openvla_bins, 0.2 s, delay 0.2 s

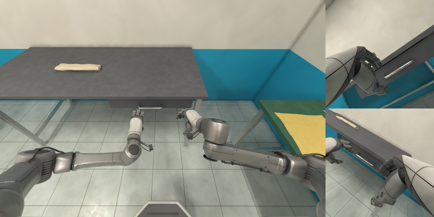R 98 85 671, -25 49 83, -22 -87 45, 74, tips 11 6 134, 25 96 135, 7 96 135, -11 97 132. L -127 67 783, 0 -14 99, 0 99 14, 57, tips 13 -14 134, 25 -88 135, 6 -88 135, -12 -88 132. Base. Head 0 48. Camera 1388, 0 -67 -74

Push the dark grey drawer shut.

128 128 128 128 128 128 183 128 128 128 128 128 128 128 128 128 128 128 128 121 132 110 117 131 132 156 128 129 128 128 127 128 128 127 128 128 127 128 128 128 128 128 128
